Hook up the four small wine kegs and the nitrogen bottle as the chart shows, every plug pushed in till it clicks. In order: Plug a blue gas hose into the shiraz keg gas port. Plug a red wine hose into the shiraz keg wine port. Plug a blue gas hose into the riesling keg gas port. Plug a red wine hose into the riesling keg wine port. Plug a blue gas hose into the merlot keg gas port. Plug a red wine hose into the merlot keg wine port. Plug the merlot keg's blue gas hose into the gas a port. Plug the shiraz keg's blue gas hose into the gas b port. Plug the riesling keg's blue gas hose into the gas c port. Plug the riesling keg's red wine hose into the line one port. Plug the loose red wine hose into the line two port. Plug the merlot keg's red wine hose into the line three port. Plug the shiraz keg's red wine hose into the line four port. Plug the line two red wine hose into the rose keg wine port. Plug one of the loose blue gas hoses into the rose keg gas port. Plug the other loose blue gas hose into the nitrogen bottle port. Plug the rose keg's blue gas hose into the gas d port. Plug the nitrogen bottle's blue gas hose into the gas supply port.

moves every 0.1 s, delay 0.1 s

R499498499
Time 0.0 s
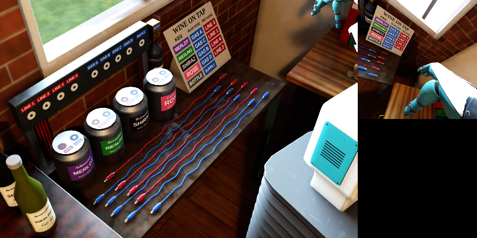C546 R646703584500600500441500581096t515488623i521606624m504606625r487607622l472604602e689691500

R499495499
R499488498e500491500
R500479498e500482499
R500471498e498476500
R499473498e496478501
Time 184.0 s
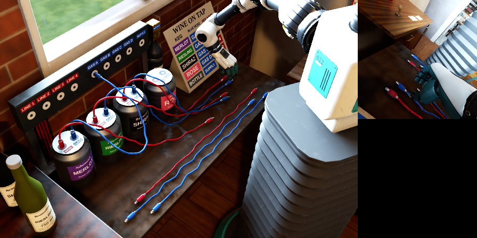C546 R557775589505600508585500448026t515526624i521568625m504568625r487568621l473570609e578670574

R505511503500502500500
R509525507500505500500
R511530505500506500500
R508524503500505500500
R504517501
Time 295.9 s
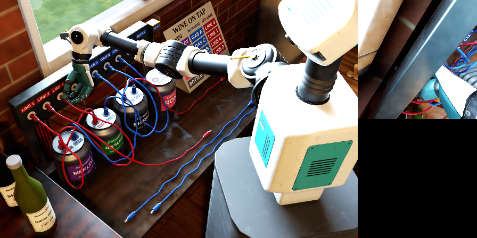C546 R407723492444550434541586531008t512539624i520561626m504562626r487556622l472554609e499683491

R507498494502498502500t506531485
R509498492502499502500t505531486i497480492l500499500
R512498489501499502500
R513498488503501503500t504530486
R512498490504503505500t504527489i498482493m500490496r500498499
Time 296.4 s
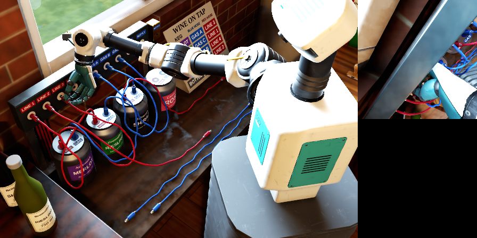C546 R410724490444550434538586534008t514537624i522561627m504560626r488554621l472553609e506688495

R508498493t503522492i498485495m500492497r500499500
hold
hold
Ri498484494r500498499
hold
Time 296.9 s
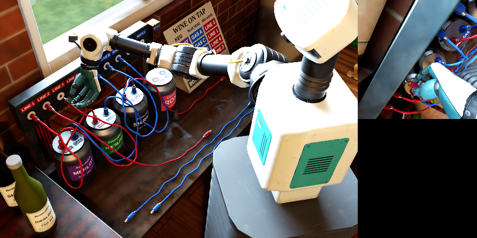C546 R412724488440550437535587535009t514537625i522561627m504560626r488554621l472553609e510690497

hold
hold
R502499499
hold
R502499500
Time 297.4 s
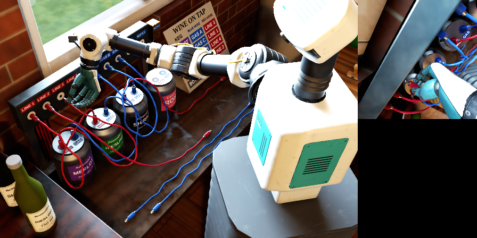C546 R412724488441550437535587535009t514536625i521561627m504560626r488553621l472553609e510690497

hold
hold
hold
R498496502498498497500
R495495505496497495500
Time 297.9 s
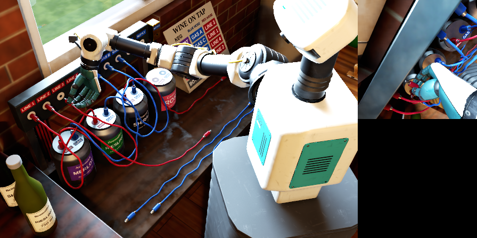C546 R412724488442550436536586535009t514536625i521561627m504560626r488553621l472553609e509689496

R494495505496497495500
R495498503
R496498503
R496498503
R496497503
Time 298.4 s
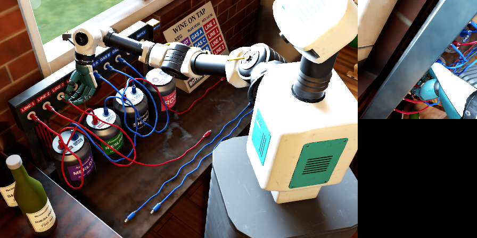C546 R409723491446550433539586533009t514536625i521561627m504560626r487553621l472553609e502685493

R497498503
hold
R499498501t504525490i499483494m501491496
Rt504528488i499481493
Rt504530486i498480492m501490495
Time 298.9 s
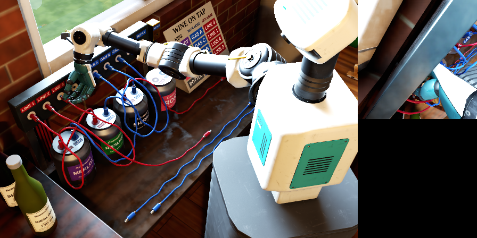C546 R408723492446550433539586533009t514537625i522561627m504560626r487554621l472553609e500684492

hold
R499498501t506538481i498476490m501487494r501496499
R497498503500501500500t507539479i499474489
R496497504499502499500r501496498
R495497504t507539479i498474489r501496498
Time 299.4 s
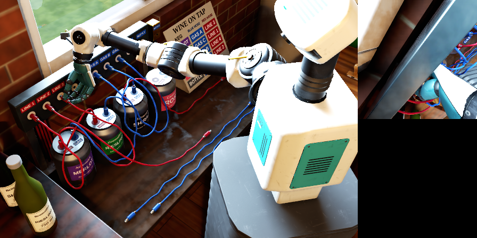C546 R407723492446550433540586532008t514538625i524560627m504560626r488554622l472553609e499683492

R495497503
R496497503500501500500
hold
hold
hold
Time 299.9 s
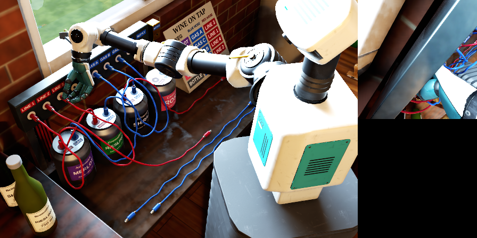C546 R407723492446550432541586531008t513538624i520561627m503561627r488554621l472553609e497682491

R496498503502502502500
R495498504503502503500
R494498505502502502500
R493498506
R493497505500502500500
R494497505
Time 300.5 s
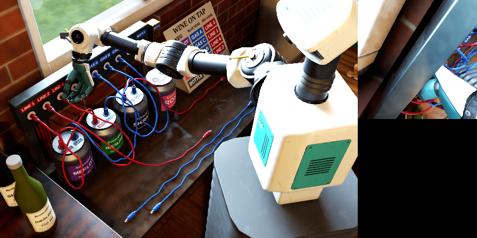C546 R406723493444551434541586531008t512538624i520561627m503561627r488554621l472553609e497682491

hold
hold
hold
R499498501t508537480i500475489r500497498
R503498498t506524490i500484494m501492496r500502499l499505501
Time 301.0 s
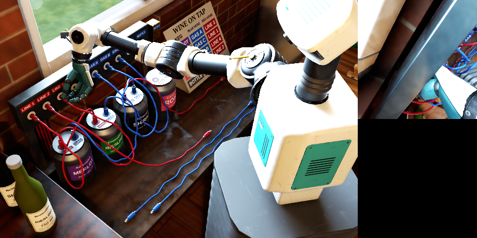C546 R406723493443550435541586531008t512538624i520561627m503561627r488554621l472553609e498683491

R505497498t503501498i501498497m501502498r500509500l499509501
R507495500t502489500i501506499m501507499r500513501l500511500
R511491504t502488500i500507499r500512501l501511499
R517486508t502488500m500505500
R523483511t501494500i500502500m500501500l500505500
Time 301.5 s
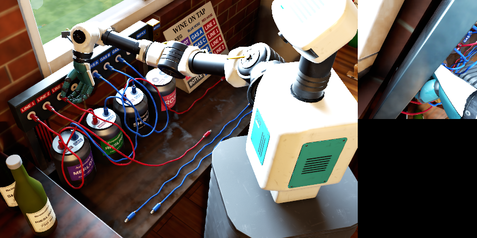C546 R409721495443551435541586531027t515526624i521568625m504567626r488568621l472568609e503684495

R528481514t500499500l500502500
R534475511500503496500t499502500
R540470507500506491500r500499500
R544472501500508486500
R543480498501508485500t500501500
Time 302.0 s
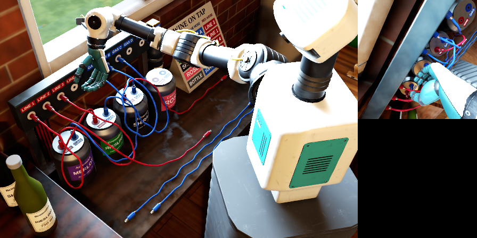C546 R424711500444555438549582529027t515526624i521568625m504567625r488568621l472570609e516680507

R529489497501505490500
R513495498
hold
hold
hold
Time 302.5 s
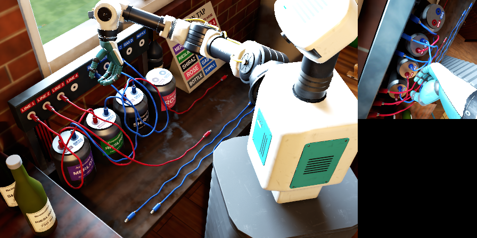C546 R434708500447562442560576526026t515526624i521568625m504567625r488568621l472570609e520677510

hold
B499499500
B497498501
B493495502
B489492504
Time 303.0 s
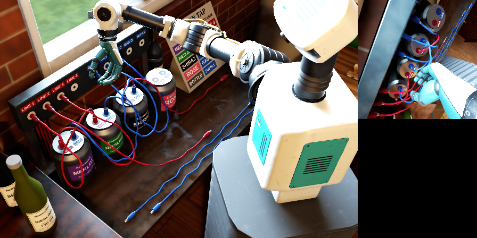C546 R434708500447562442560576526026t515526624i521568625m504567625r488568621l472570609e521677511

B485489505
B482486506
B478484507
B475482508
B473480509
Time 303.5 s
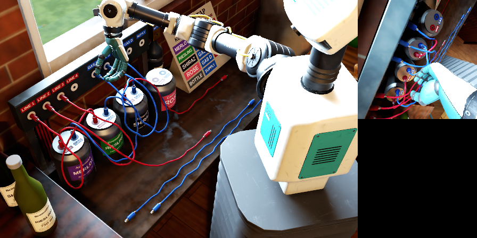C546 R440708506448562441559576528026t515526624i521568625m504567625r488568621l472570609e526677519

R502498498500500500500 B471477510
B468475511
B465474512
B463473512
B463472512
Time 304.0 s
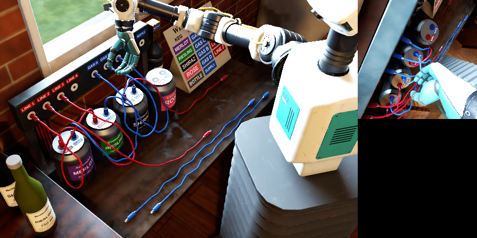C546 R449708516451562439558576530026t515526624i521568625m504567625r488568621l472570609e536677533

B462471513
B462471513
B461471513
B461471513
R501498499 B462471513
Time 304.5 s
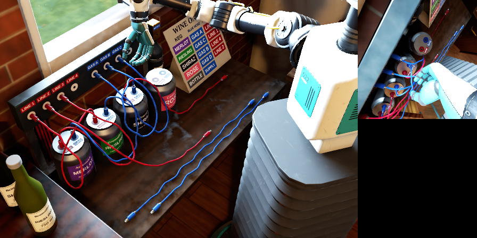C546 R462708530454562437557576533026t515526624i521568625m504567625r488568621l472570609e546677549

B464472512
B465473512
B466475511
B469476511
B471478510
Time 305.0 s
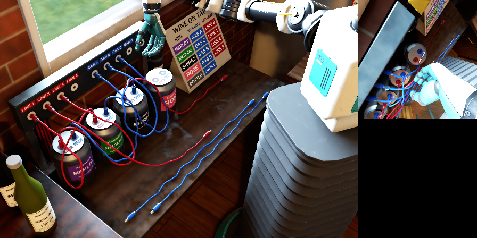C546 R471708541456562435555576535026t515526624i521568625m504567625r488568621l472570609e555677565

B474481509
B477483508
B480485507
B483487505
B487490504
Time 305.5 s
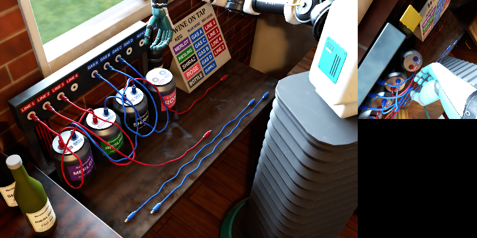C546 R477708550458562433554576536026t515526624i521568625m504567625r488568621l472570609e560677575

B491493503
B495496502
hold
hold
hold
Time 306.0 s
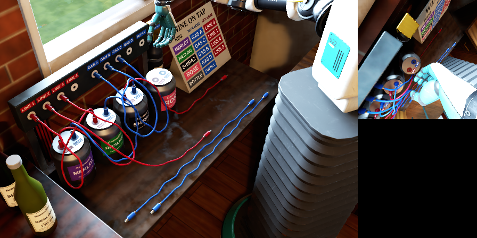C546 R479708552459562433554576537026t515526624i521568625m504567625r488568621l472570609e561677578

hold
hold
hold
hold
hold
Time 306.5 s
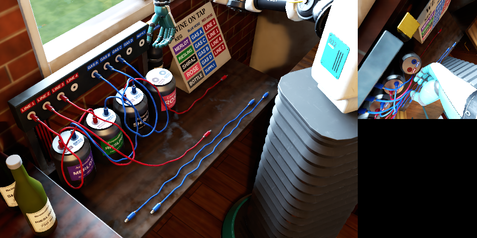C546 R478708552459562433554576537026t515526624i521568625m504567625r488568621l472570609e561677578

R506501507502503497500
R512504516504506494500
R519507526505509490500
R523509530506511488500
R525510532507512487500
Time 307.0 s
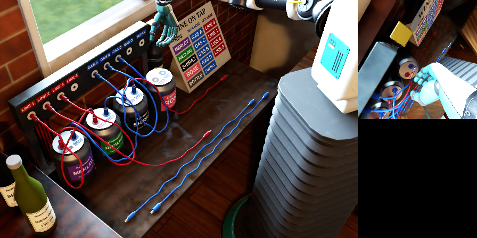C546 R484711561460571442567566534026t515526624i521568625m504567625r488567621l472570609e564673581

R526512531507512487500
R526514529507512487500
R525517528507512487500
R525520525507513487500
R526523522507513488500
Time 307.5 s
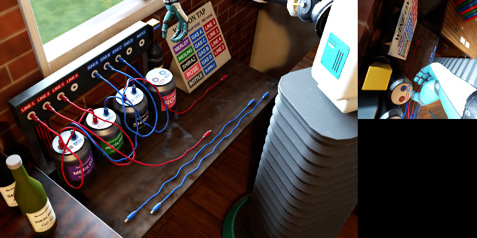C546 R496719576466584458584548526026t515526624i521568625m504567625r488567621l472570609e569669585

R527525518507513488500
R528528515507513488500
R529529512507514488500
R530530511507514488500
R531530511506514489500
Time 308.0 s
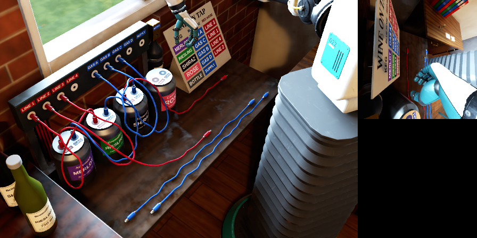C546 R509734585476594475596527509026t515526624i521568625m504567625r488567621l472570609e573670587

R533531510506514489500
R535530509506514490500
R536531508507515490500
R537531509507515490500
R539531508507516490500
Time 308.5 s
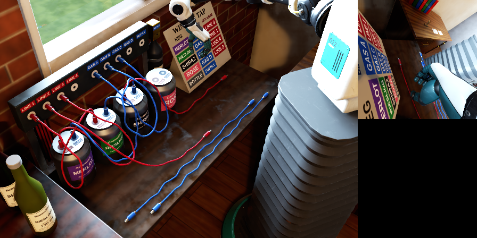C546 R526750591489599490599509486026t515526624i521568625m504567625r488567621l472570609e578675588

R540531508507516492500
R540531508507516493500
R538532507507516494500
R535532505506516495500
R527527502506514497500
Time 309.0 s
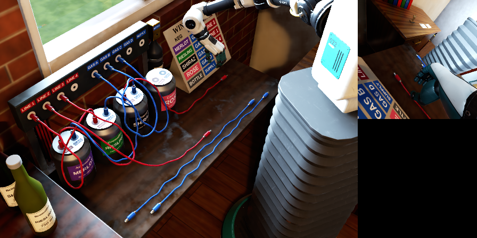C546 R548769597503600504590499457026t515526624i521568625m504567625r488567621l472570609e585681588

R517519501504510498500
R508509500503505499500
R503503498501502500500
R500498498
hold
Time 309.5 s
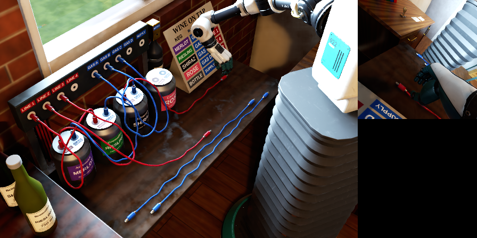C546 R552775597505600508586500448026t515526624i521568625m504567625r488567621l472570609e588684588

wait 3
R499498499
R498498498
R499498498
hold
hold
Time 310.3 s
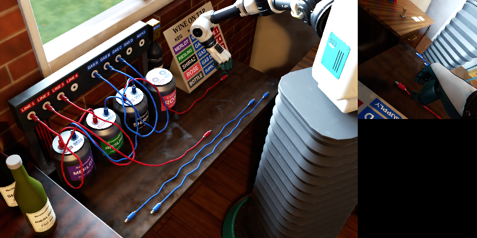C546 R552775597505600508586500448026t515526624i521568625m504567625r488567621l472570609e587685587

R505512504
R509526509500499500500
R510532509
R507526506
R504520502
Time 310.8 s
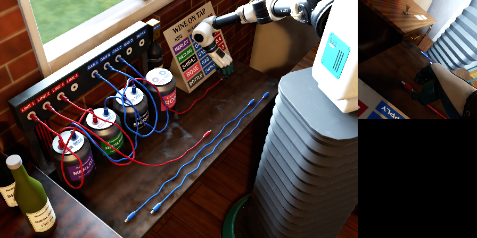C546 R555787601505600507586500449026t515526624i521568625m504567625r488567621l472570609e586694582

R502516500
R500512499
R500509498
R501504498
hold
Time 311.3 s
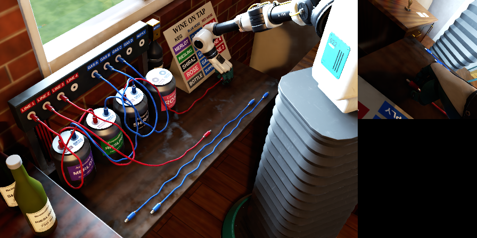C546 R555792601505600507586499449026t515526624i521568625m505566624r488567621l472570609e583698577

R500501499501500500500m499501501
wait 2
Rm500502502
Rt501504500i500495500m500497501r500496500l500495500
hold
Ri500495500r500496500l500495500
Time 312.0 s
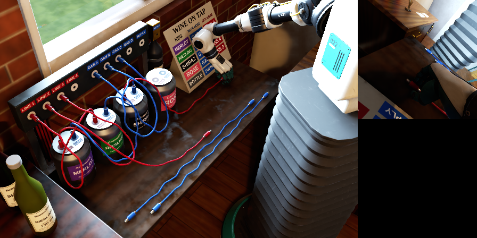C546 R555792601505600507586499449022t515528624i521565626m504566625r488565621l472567609e582698577

Rt500503500i500495500m500496501r500496500l500495500
Rt500503500i500495500r500496500l500495500
Rt500503500i500494500m500501501r500496500l500495500
Rt500502499i500498499m500501500r500497500l500498500
Rt501507498i500496498m500499500
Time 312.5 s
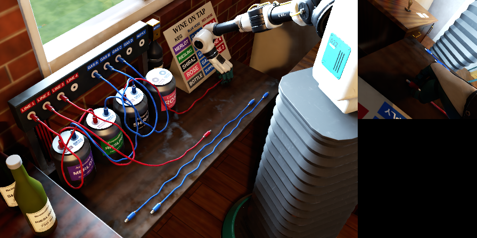C546 R556792601505600507586499449016t515531624i521560626m504564625r488559621l472559609e582698577

Rt501508498i500495498
Ri500494498r500499500
hold
Rt501507498i499493498m500498500r500499500l501499500
hold
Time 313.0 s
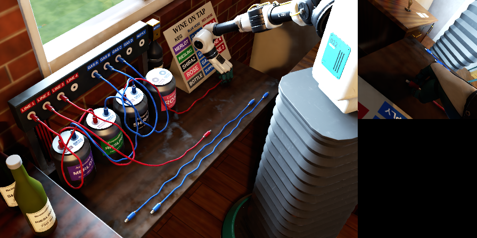C546 R556792601505600507586499449014t515533624i521560625m504564624r488557621l472559609e582698577

hold
R499497498t502513496i499490497m500498500
R499492498t504522491i499485494m500496499
R499482499t504524491i499484494m500495499
R500472499i499482493m500494498r500499500l500499500
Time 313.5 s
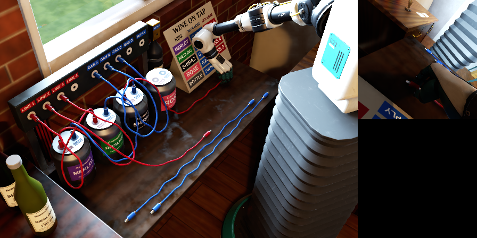C546 R555791601505600508586500449011t514535623i521560626m504562624r488557621l473558609e584696579

R501465498t504519493i499484494m500495498
R501464498t504516494i500485495m501496498
R501474498t503521492m501495498r500498500l500499500
Rt504523491i500483494
Rt503522491i499484494
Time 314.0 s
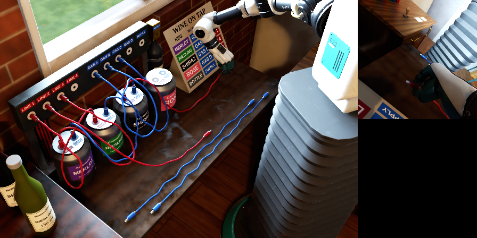C546 R555778601505600508586500449010t514535623i522560626m504561624r488556622l473557609e589685587

Rt503517494i498487496m500496499
hold
hold
Rt503518494i499486495m500495498r500498500l500499500
hold
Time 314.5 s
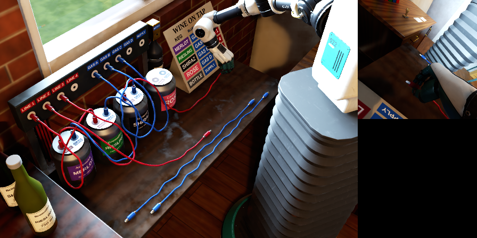C546 R555778601505600508586500449011t514535623i521560626m504562625r488555622l473557609e588685587

R500497498500499500500
R498491496498496499500
R495483492495492498500
R490476484493488498500
R487473476491485499500
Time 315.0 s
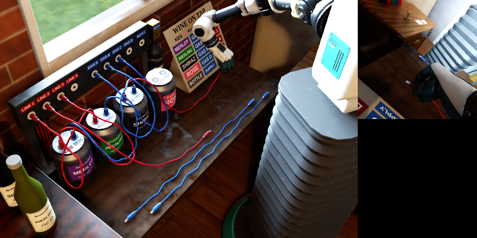C546 R554774599506600504590496456011t514535624i521560626m504561625r488555622l473556609e587683588

R485472468490483499500t503520493i499485495m500494498
R484472462489482500500t504522491i499483494
R484472456489483501500t504525489i499482493m500493497
R484471453489483502500t504526489i499481493r500498499l500499500
R486471452490484503500m501493497
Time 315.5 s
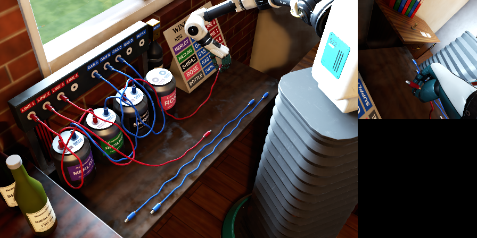C546 R545759578507599487599492488010t514536624i521560626m503561625r488555622l473555609e584678589

R487470451490484504500t504526489
R488470450491485506500
R488471449491486507500
R487471450491487509500
R485471451491488510500
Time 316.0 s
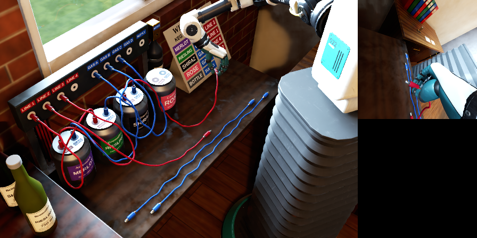C546 R539745553501596473599503515010t514535624i521560626m504561625r487555622l473555609e580676588

R481470455491489512500
R477470458490490514500
R473468464490490516500
R471468469491491516500t504524490i499482493
R469466473492492517500t503519493i499485495m500494498
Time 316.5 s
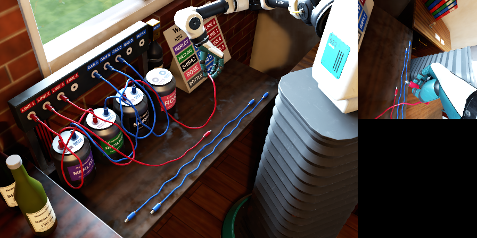C546 R528731535486590459592527529010t514535624i521560626m504561625r487555622l473555609e575680585

R468466476492492517500
R465465480493492518500
R464466483493493518500r500497499l500499500
R469472487494494515500
R476479490496496511500
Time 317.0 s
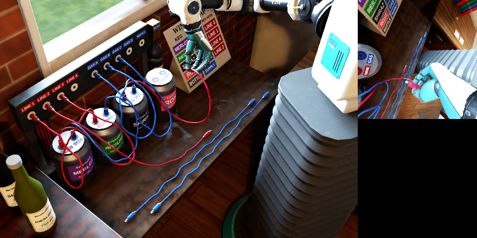C546 R510714525468577445575556535010t514535624i522559627m504561625r487555622l473554609e568681580

R487488494498498507500
R495494497
hold
hold
hold
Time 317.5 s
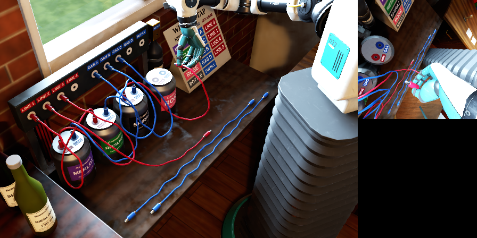C546 R505711523463573442569563535010t514535624i522559627m504561625r487555622l473554609e567681579

hold
R501500499
hold
hold
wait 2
B503502499
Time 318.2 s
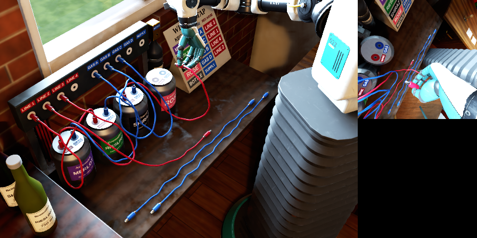C546 R505711523463573442569563535010t514535624i522559627m504561625r487555622l473554609e567681580

B510507497
B518513494
B525518491
B532523489
B538527487
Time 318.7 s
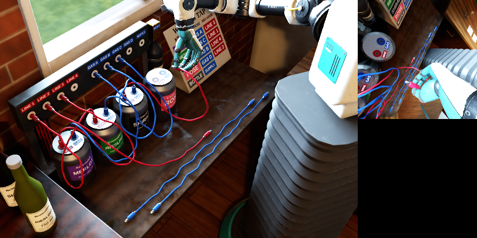C546 R500711516462573443570563534010t514535624i522559627m504561625r487555622l473554609e562682570

B543530485
B547533483
B550535482
B552536481
B553537481
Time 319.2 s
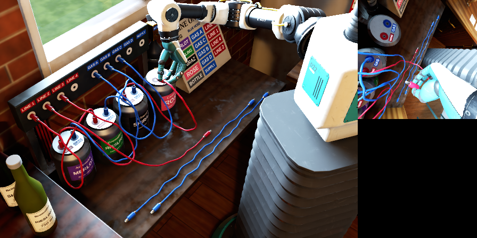C546 R484711497458573446572563529010t514535624i522559627m504561625r487555622l473554609e552681551

R499499498 B553537482
B550535483
B547532484
B542530485
B537526487
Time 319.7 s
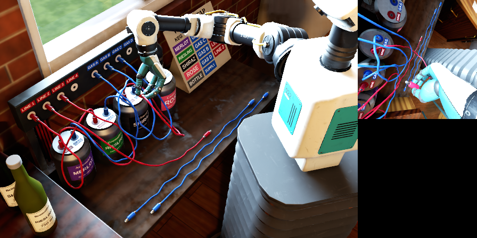C546 R469711482456573448574563525010t514535624i522559627m504561625r487555622l473554609e539681530

B531522489
B524517491
B516512494
B509506497
hold
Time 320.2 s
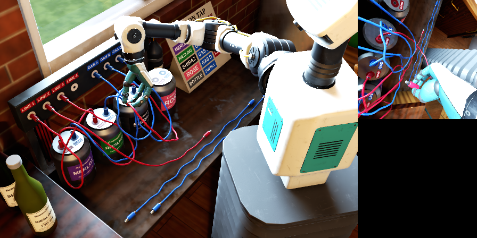C546 R462711475454573449575563523010t514535624i522559627m504561625r487555622l473554609e533680521

hold
hold
hold
hold
hold
